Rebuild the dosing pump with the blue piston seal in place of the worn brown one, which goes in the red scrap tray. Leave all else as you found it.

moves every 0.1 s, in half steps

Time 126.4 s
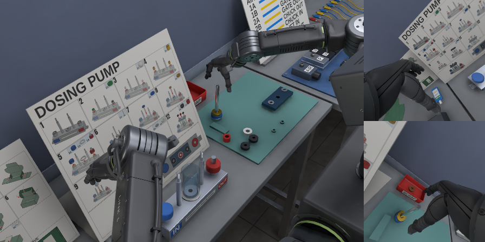C541 R523691519497600503434496575081t513490603i519586605m505588605r492534555l482532550e615636492 L464656383500600500576500436081t513510603i518411604m503410605r489410602l476412586e488627294

R504510499t499508501i500498500m500495500
R504520499t500514501i500492500m500488500
R503526497t500516501i500490500m500488500
R502526498t500513500m500488500
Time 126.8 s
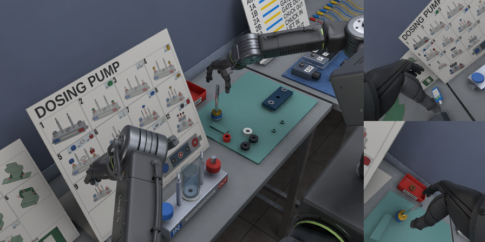C541 R523693519497600503434496575064t513502604i519578606m505579605r492534555l482532550e615638492 L464656383500600500576500436081t513510603i518411604m503410605r489410602l476412586e488627294

R502524498t500506500i501493499m500489500
R502522500t500506500i501492499m500495500
R502514500t500503500i500496500m500495500
Ri500501500m500499500
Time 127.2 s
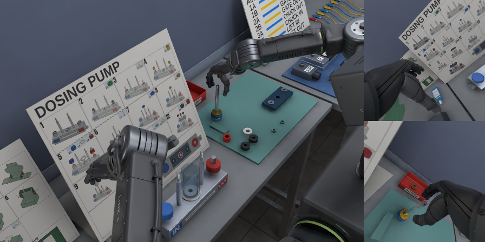C541 R523697519497600503434496575047t513510604i520569605m505570605r492534555l482532550e614639492 L464656383500600500576500436081t513510603i518411604m503410605r489410602l476412586e488627294

Rt500512499i499496500m500494499r500500499
Rt500501500i500497500m500499500r500500501
Rt500511499i500493500m500494499r500500499
Rt500495500i501500500m500501500r500500501
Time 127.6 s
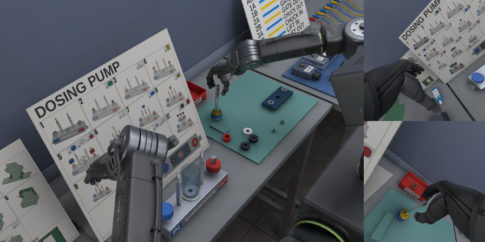C541 R523698519497600503434496575038t513516604i520567605m505566605r492534555l482532550e614639492 L464656383500600500576500436081t513510603i518411604m503410605r489410602l476412586e488627294

Ri500501500
Rm500503501
R502500498t500504501i500495500m500496501
R502502498t500505500i500495500
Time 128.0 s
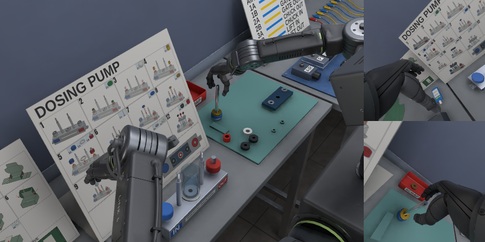C541 R523698519497600503434496575041t513513604i520567605m505567605r492534556l482532550e614639492 L464656383500600500576500436081t513510603i518411604m503410605r489410602l476412586e488627294

R502504498i500495500m500495500
Rt500505500i500495500m500494500
Ri500495500m500494500
Ri500495500
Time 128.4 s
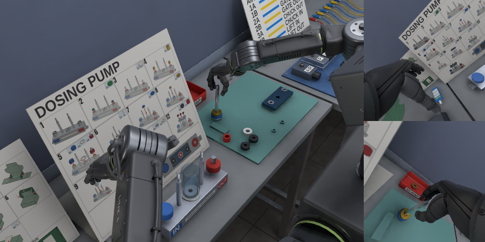C541 R523698519497600503434496575027t513519604i520559605m505559606r492534556l482532550e614640493 L464656383500600500576500436081t513510603i518411604m503410605r489410602l476412586e488627294

Rt500504500i500495500m500494500
Rt500504500i500495500m500494500
R502498500t500505500i500495500m500494500
Rt500504500i500494500m500494500
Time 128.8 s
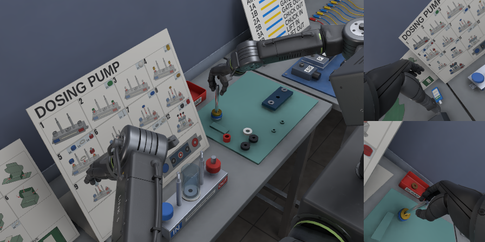C541 R523698519497600503434496575018t513523605i520554605m505553606r492534556l482532550e614640493 L464656383500600500576500436081t513510603i518411604m503410605r489410602l476412586e488627294

Rt499505500i500494500m500494500
Rt499505500i500494500m500496500
Rt500505500i500494500m500500499
Rt500505500i500494500
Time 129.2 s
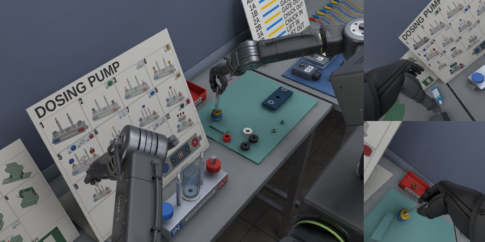C541 R523698519497600503434496575007t512528605i520547606m505548606r492534556l482532550e614640493 L464656383500600500576500436081t513510603i518411604m503410605r489410602l476412586e488627294

Rt500503499i499498499m500497499
Rt501506498i499497498m499493498r500500498l500501499
Rt501508497i498496497m499492497l501500498
Rr500500497
